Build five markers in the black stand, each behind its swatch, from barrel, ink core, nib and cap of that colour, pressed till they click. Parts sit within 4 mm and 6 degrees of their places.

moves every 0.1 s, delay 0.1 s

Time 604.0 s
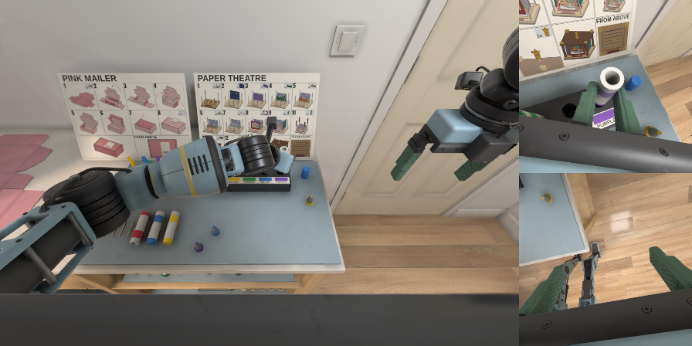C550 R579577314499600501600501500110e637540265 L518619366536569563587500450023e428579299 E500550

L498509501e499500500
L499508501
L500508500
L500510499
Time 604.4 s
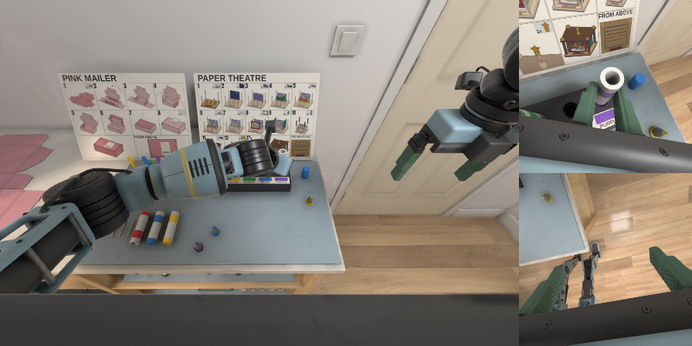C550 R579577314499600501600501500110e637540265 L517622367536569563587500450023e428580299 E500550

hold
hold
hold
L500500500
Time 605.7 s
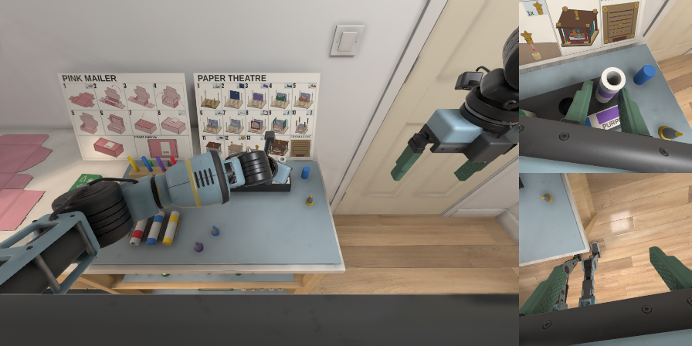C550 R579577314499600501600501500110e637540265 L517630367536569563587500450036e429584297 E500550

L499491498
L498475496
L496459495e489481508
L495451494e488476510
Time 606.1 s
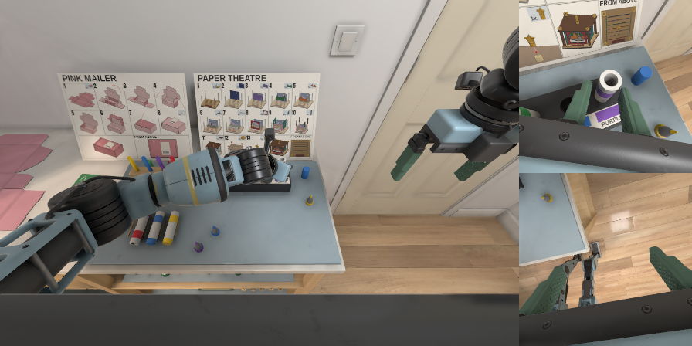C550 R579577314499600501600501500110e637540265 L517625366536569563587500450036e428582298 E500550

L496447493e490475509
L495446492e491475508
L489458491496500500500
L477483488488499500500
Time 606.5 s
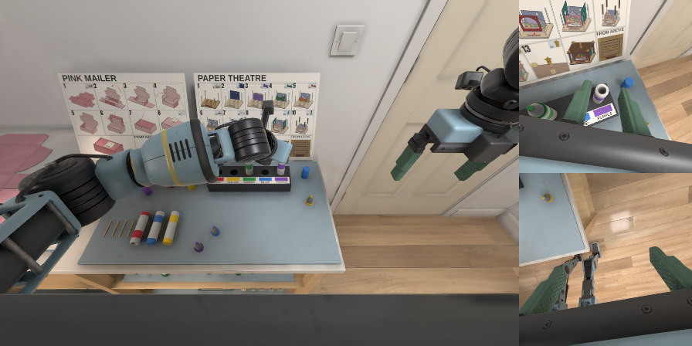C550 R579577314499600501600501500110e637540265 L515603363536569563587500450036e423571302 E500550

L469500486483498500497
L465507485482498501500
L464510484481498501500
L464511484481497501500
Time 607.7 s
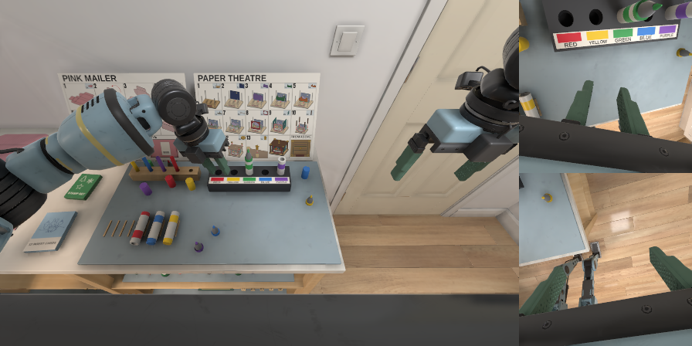C550 R579577314499600501600501500110e637540265 L472609343526597499593475473033e399567294 E500550

L464511484482497506500
L463510484482497507500
L464510484483497507500
L464511485483496507500
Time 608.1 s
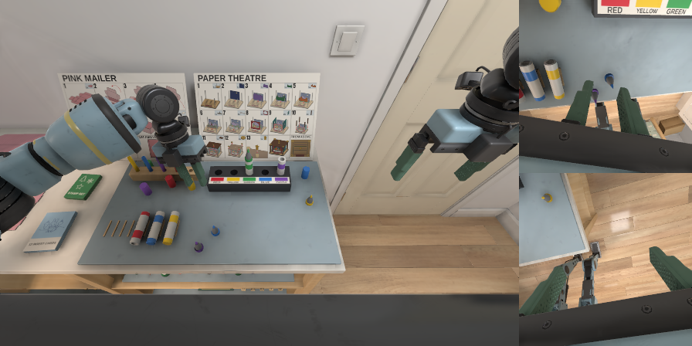C550 R579577314499600501600501500110e637540265 L457614336519595475596477484033e395567292 E500550

L464511484483497508500e495495499
L464510484483497509500e496488501
L465509485483497509500e498486503
L464510486483497509500e500488504
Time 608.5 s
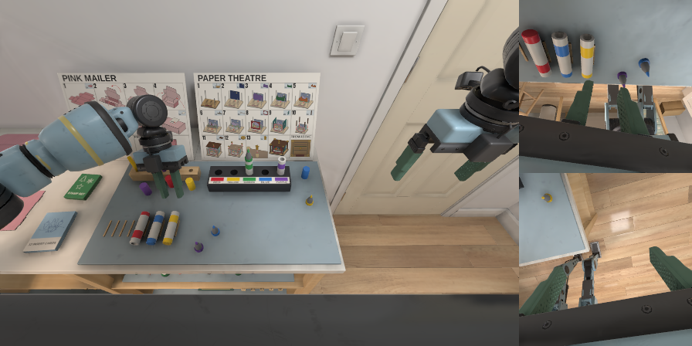C550 R579577314499600501600501500110e637540265 L441618329510587452599485494033e393565291 E500550

L467515487484498509500e503492505
L472519488487499509500e507495506
L481524492491499506500e511499507
L490529497496500503500e512506506
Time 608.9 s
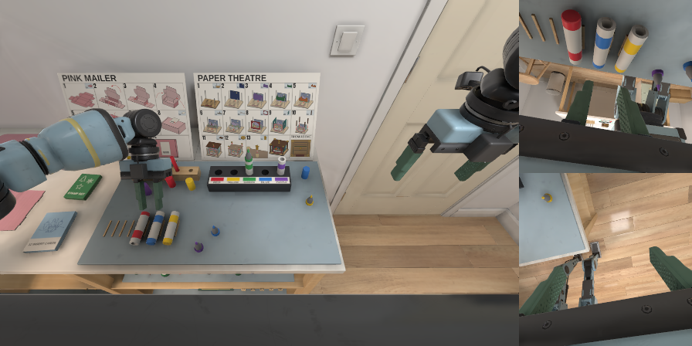C550 R579577314499600501600501500110e637540265 L428624323502575433600497500033e394562293 E500550

L498526499e510510504
L500514499
hold
L500500500
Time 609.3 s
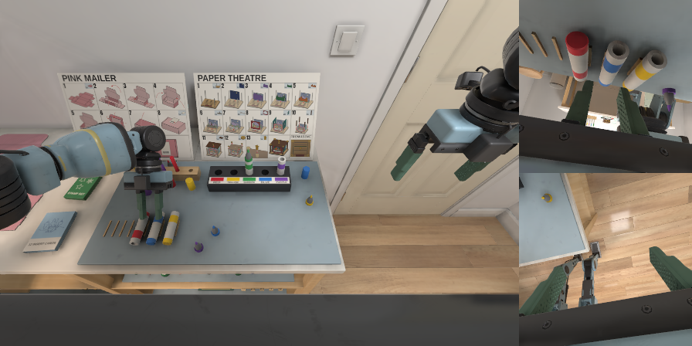C550 R579577314499600501600501500110e637540265 L425634322500572430600500500033e397564294 E500550

hold
L501503501
L503510500500499500500
L503515499
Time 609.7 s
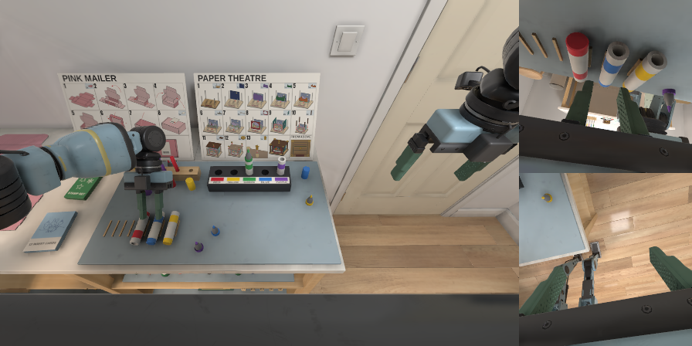C550 R579577314499600501600501500110e637540265 L425634322500572431600500500033e398564295 E500550

L501517500
L500515500
L500511500
L500506500
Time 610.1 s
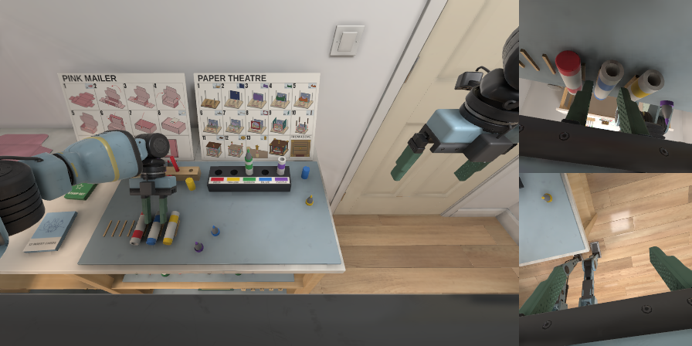C550 R579577314499600501600501500110e637541265 L426641322501572431600500501033e401568295 E500550

hold
hold
L500500500500500500467
hold
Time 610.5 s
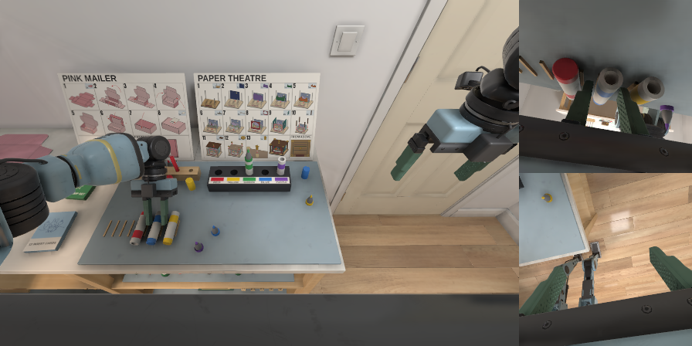C550 R579577314499600501600501500110e637540265 L426642322501572431600500501033e401569295 E500550

hold
hold
L500498500
L501485501501500500500
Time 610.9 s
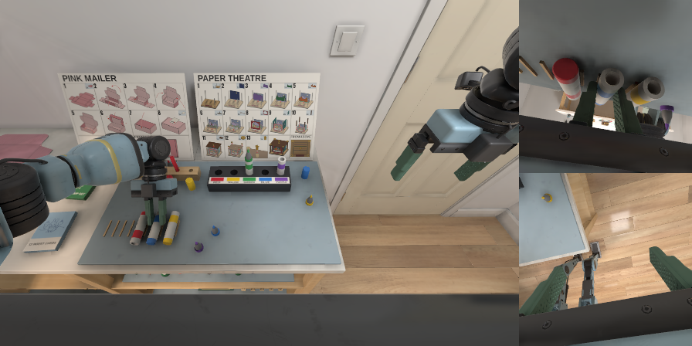C550 R579577314499600501600501500110e637540265 L426642322501572431600500501023e401569295 E500550

L503471502504500500500
L512466507510500500500e482474498
L523468513515500500500
L530472517518500500500
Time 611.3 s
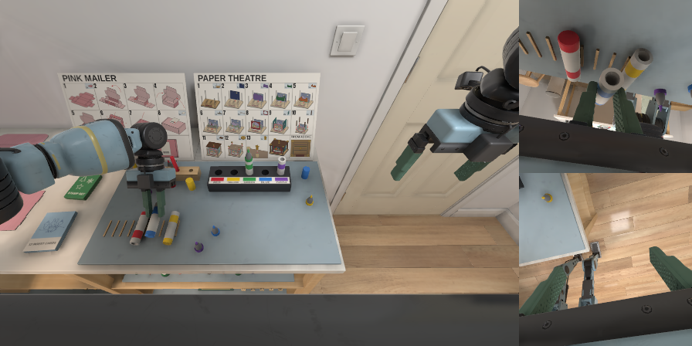C550 R579577314499600501600501500110e637540265 L430631324500579439600500501023e396562294 E500550

L533474518519500499500
L534476518519500499500
L534476519519500499500
L535478520519500500500
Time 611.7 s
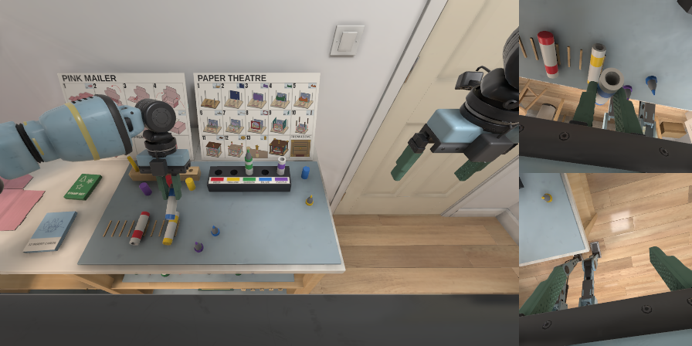C550 R579577314499600501600501500110e637540265 L443620332500593463600500500023e394554294 E500550

L536478520519500500500e510483507
L536479520519500500500
L536479521519500499500
L537481520519500499500
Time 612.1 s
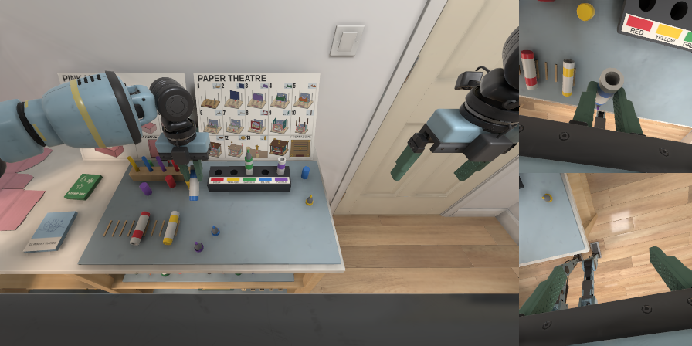C550 R579577314499600501600501500110e637540266 L459611341500600491600500500023e398548298 E500550

L537481520519500500500
L539482521520500500500
L539483522520500500500e525488510
L539486522519500500500e527489510
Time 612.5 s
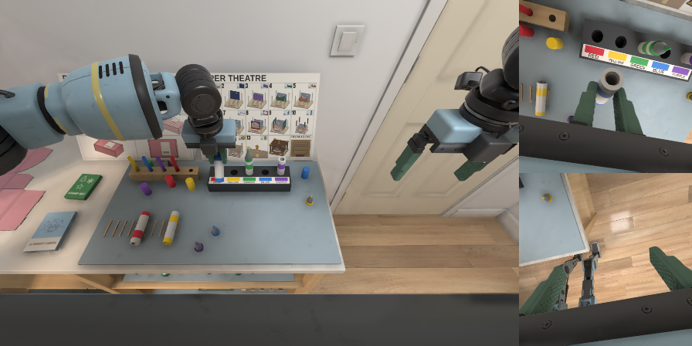C550 R579577314499600501600501500110e637541266 L475603350500598519600500500023e406543302 E500550

L540488522519500500500e530492509
L541493521519500500500
L540496522520500500500
L537510520520500500500
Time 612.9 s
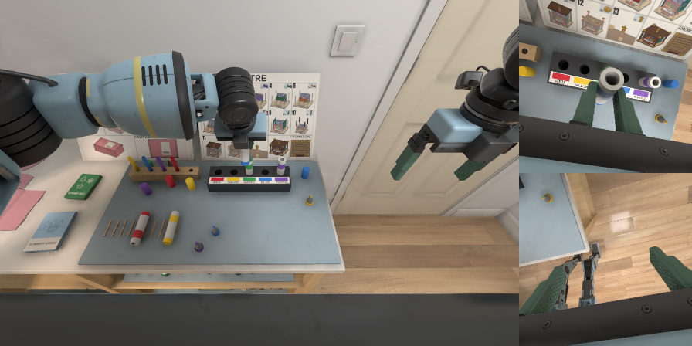C550 R579577315499600501600501500110e637540266 L493598359500589546600500500023e419540306 E500550

L532520518519500500500
L522532512517501500500e522521502
L511538507515501500500e514524500
L503540503509500500500e508525499
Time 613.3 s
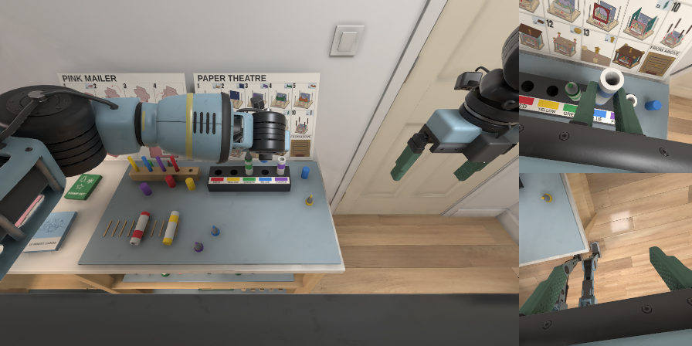C550 R579577314499600501600501500110e637540265 L504608366500573568600500500023e432546308 E500550

L500535501e505521498
L499521499
L499507499
hold
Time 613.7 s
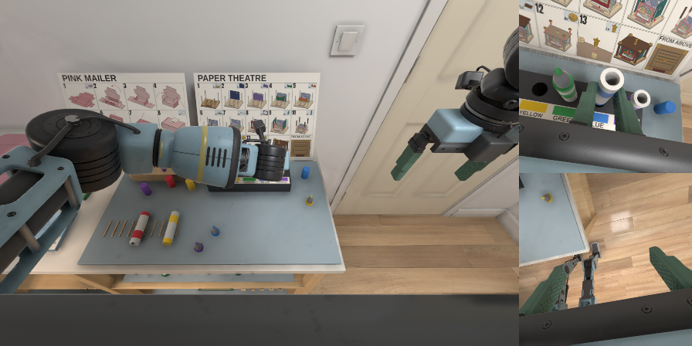C550 R579577314499600501600501500110e637540265 L505619366500569572600500500023e435555307 E500550

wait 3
L501501500
L501503500
L501506500
L500508500
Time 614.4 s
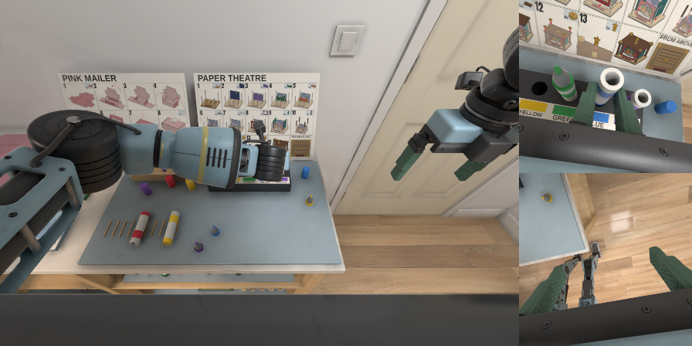C550 R579577314499600501600501500110e637540265 L505620366500570572600500500023e435555307 E500550

L500509500
L500509500
L500506500
hold
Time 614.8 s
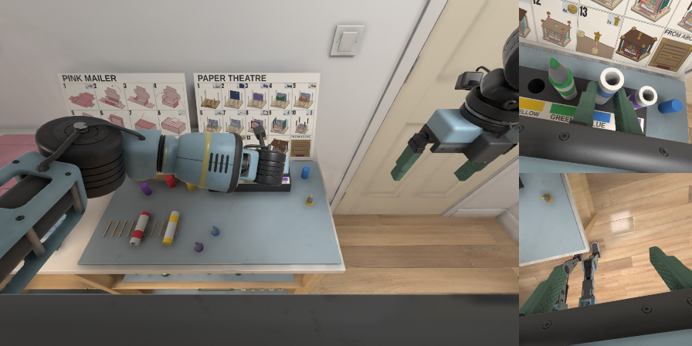C550 R579577314499600501600501500110e637540265 L505624366500570572600500500023e436558307 E500550

hold
L500507500
L500513500
L500514500
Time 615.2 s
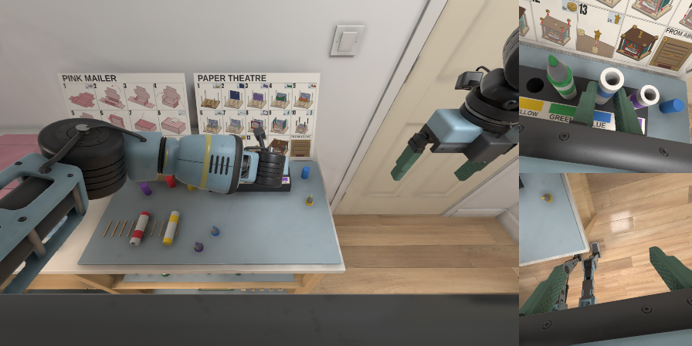C550 R579577314499600501600501500110e637540266 L505625366500570572600500500023e436559307 E500550

L501509500500500500513
L500505500
L500502500
hold
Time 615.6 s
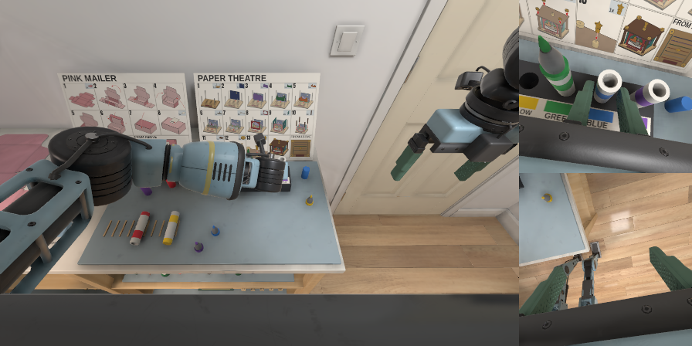C550 R579577314499600501600501500110e637540265 L505629366500570572600500500036e437562306 E500550

L500497499e499495501
L500483497e496486503
L500466495e491478504
L500453493e489472503
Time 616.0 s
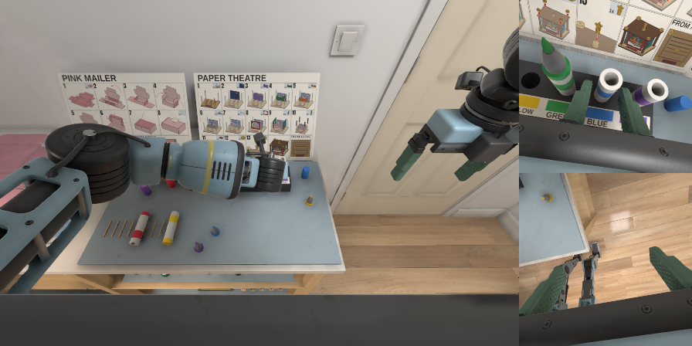C550 R579577314499600501600501500110e637540265 L505627365500570572600500500036e437559306 E500550

L499447492500500500500e489469502
L500444492e490467501
L498451491499500500500e490470501
L487472488492500500500
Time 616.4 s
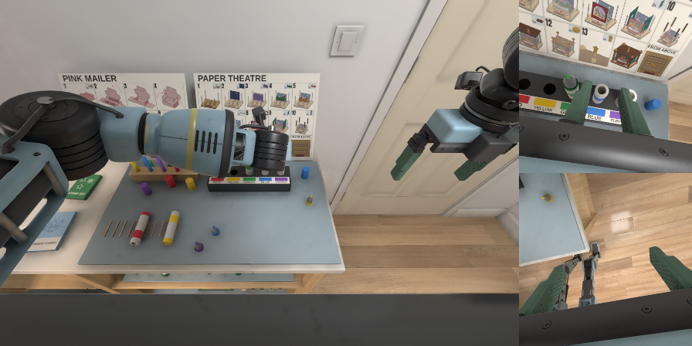C550 R579577315499600501600501500110e637541266 L505605363500570572600500500036e432547308 E500550

L475496485484500500497
L470508484481500500500
L470512483480500500500
L470513483480500500500
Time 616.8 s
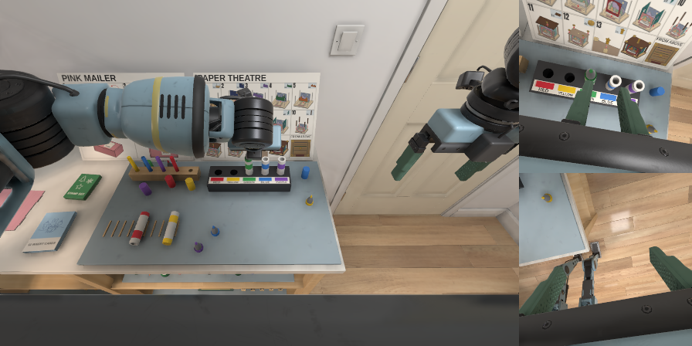C550 R579577314499600501600501500110e637540265 L496599356501582558600499500033e422541306 E500550

L470513484481500500500e477501493
L470514483481500501500
L470513483480500501500
L470514483480500500500
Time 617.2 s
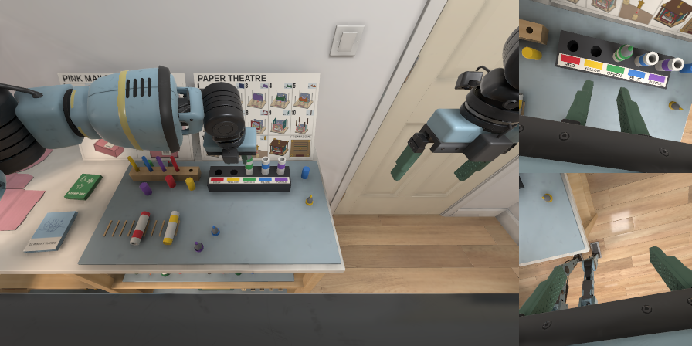C550 R579577315499600502600501500110e637540266 L483605349500595532600500500033e412543304 E500550

L470512484481500500500
L470513483480500500500
L471512483480500501500
L470512483480499501500
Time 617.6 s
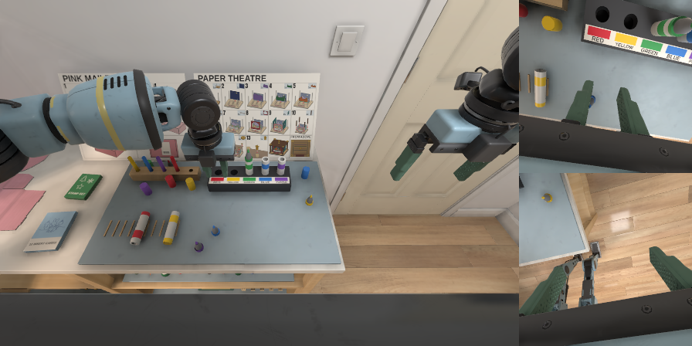C550 R579577315499600501600501500110e637541266 L471611342501600503600499499033e404547301 E500550

L470512483481500501500
L470512483481500500500e491507496
L471511483481500500500
L471511484481500501500
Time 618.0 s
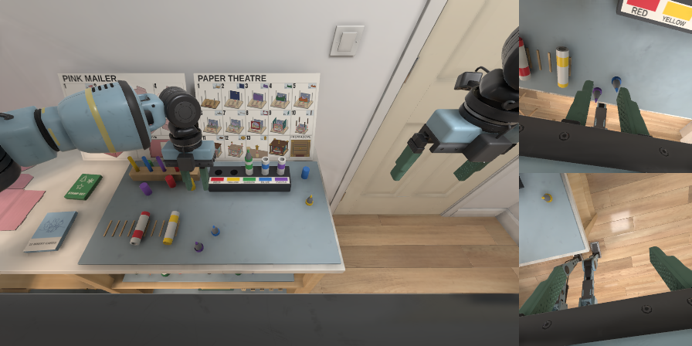C550 R579577314499600501600501500110e637541265 L458616334501597474600499500033e400550298 E500550

L471511484480500501500
L471512484480500500500
L471513484481500500500
L475517486483500501500
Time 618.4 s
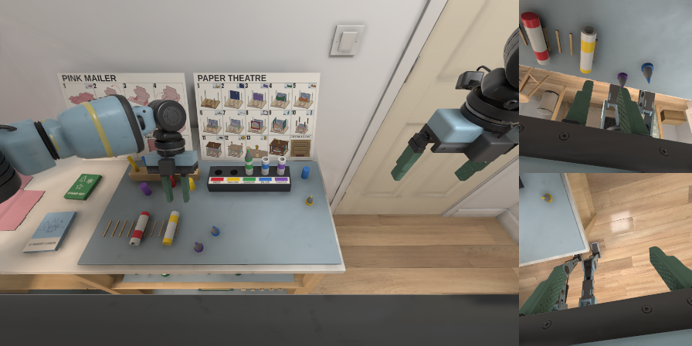C550 R579577314499600501600501500110e637540265 L445620327501585447600499500033e398555297 E500550

L480522489485500501500
L489528494491500500500
L496531498
L499521500
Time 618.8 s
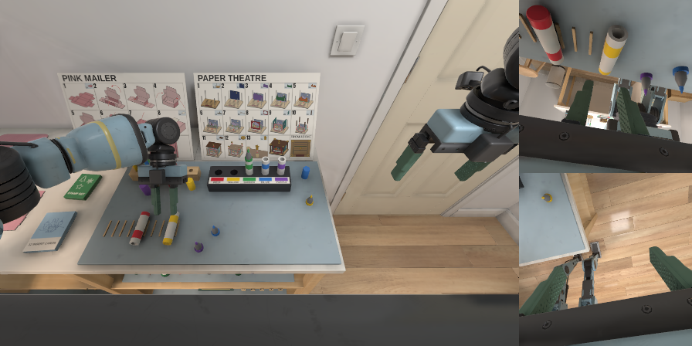C550 R579577314499600501600501500110e637540265 L437630322501572431600499501033e401563297 E500550

hold
L500500500
hold
L500501500
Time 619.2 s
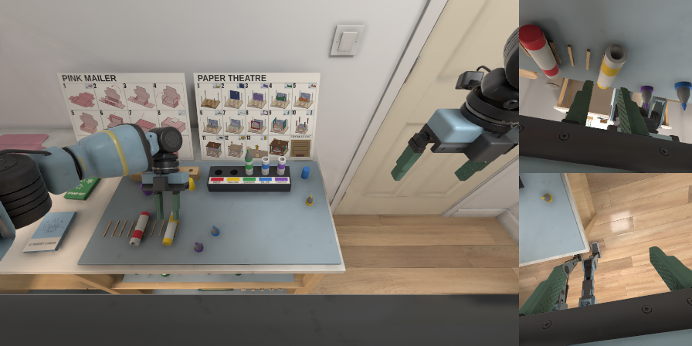C550 R579577314499600501600501500110e637540265 L437635322501572431600499500033e403566297 E500550

L501504500
L502509500e506501502
L501513500
L501514500
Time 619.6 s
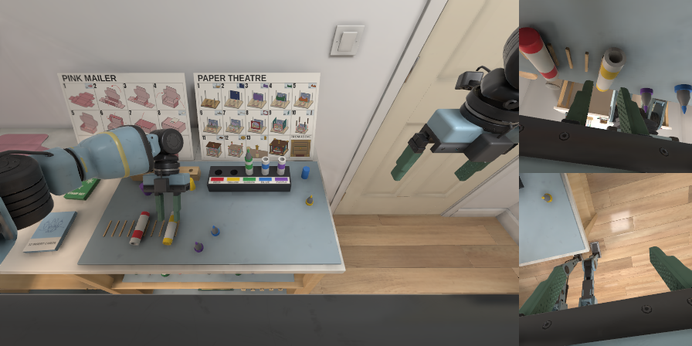C550 R579577314499600501600501500110e637540265 L437637322501572431600499500033e404567297 E500550

L500514499
L500509500
hold
hold
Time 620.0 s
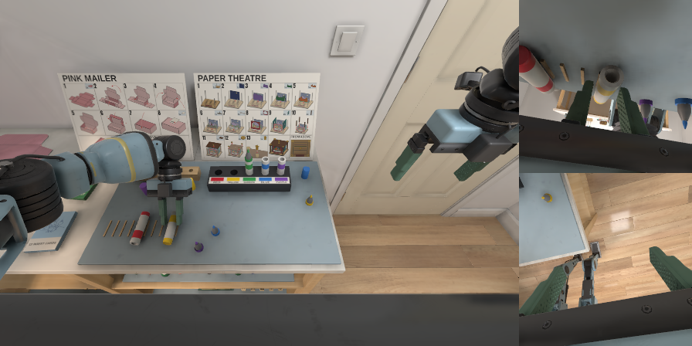C550 R579577314499600501600501500110e637541265 L437642322501572431600499500033e406569297 E500550

L500500501500500500467
hold
hold
hold
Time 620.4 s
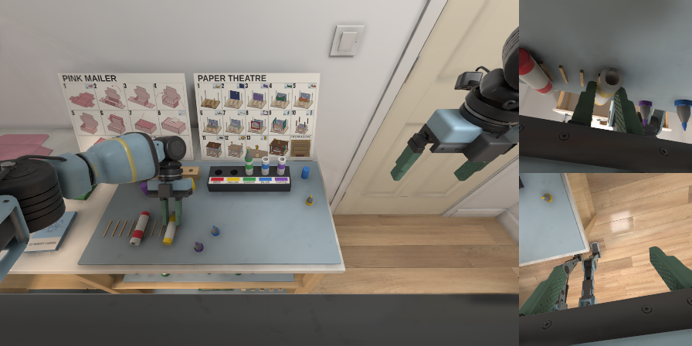C550 R579577314499600501600501500110e637541265 L437643322501572431600499500023e407570297 E500550

L500498500
L501486500501500500500
L502474502503500499500
L507475508509500497500
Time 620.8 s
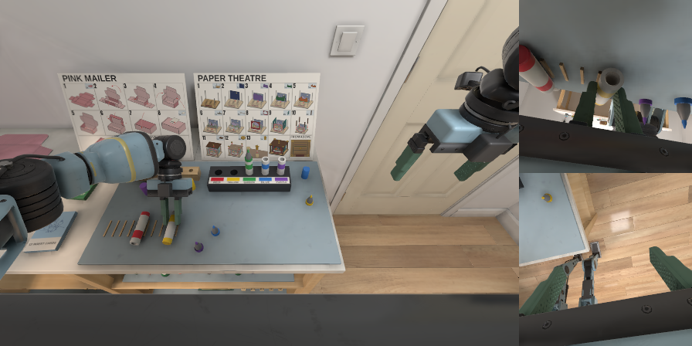C550 R579577314499600501600501500110e637541265 L437640322501572431600500500023e405568297 E500550

L513483513515500496500
L517487517518501495500
L518488518518501495500
L518489518518501495500e490486498
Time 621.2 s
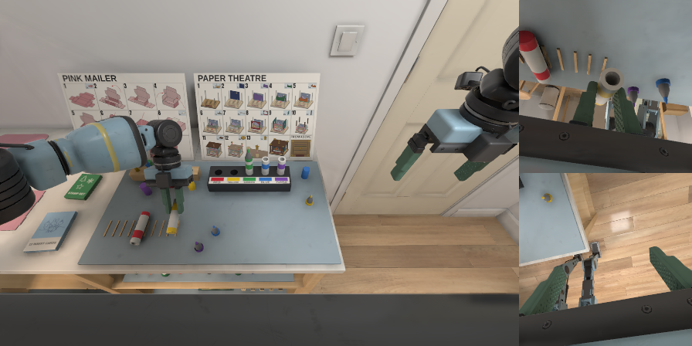C550 R579577314499600501600501500110e637541265 L442632327504584447600494499023e399562296 E500550

L517489518518502495500
L517489518519502496500
L518489519519502496500
L519489519519502496500
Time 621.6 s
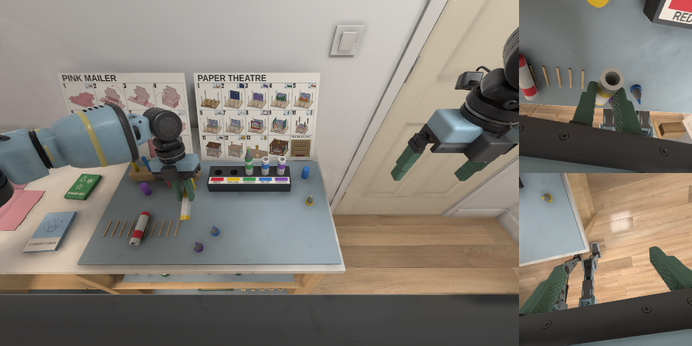C550 R579577314499600501600501500110e637540265 L450627335509595471599489494023e395556295 E500550

L519489519519502496500
L518490519518502497500
L518490520518502497500
L519490520519502497500e501494501
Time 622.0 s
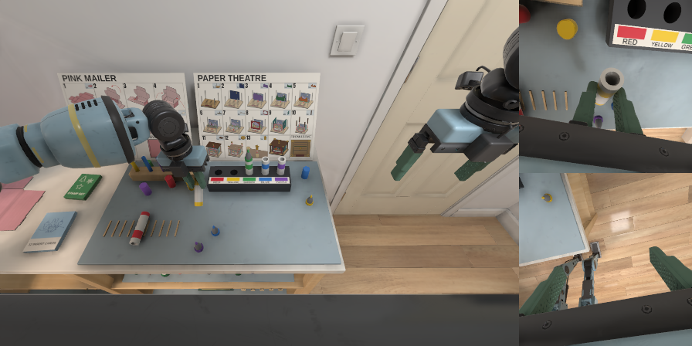C550 R579577314499600501600501500110e637540265 L458622343513599498598487487023e393554294 E500550

L519490520519502498500
L519490520519502498500
L519492519519501499500
L519492520519501499500
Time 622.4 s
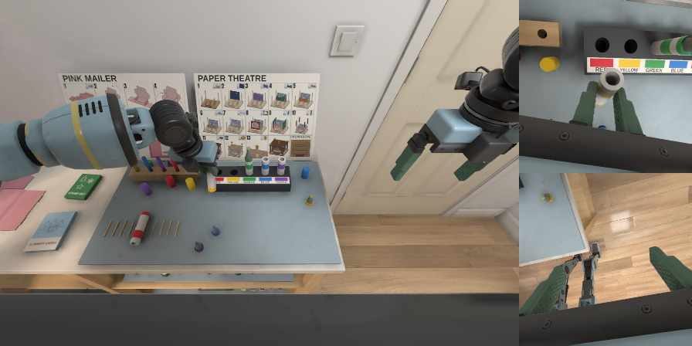C550 R579577314499600501600501500110e637541266 L466618352517595526597488481023e394553295 E500550

L520494520519502499500
L520497520519502499500
L519501519519501500500
L515508516519501500500e509515503
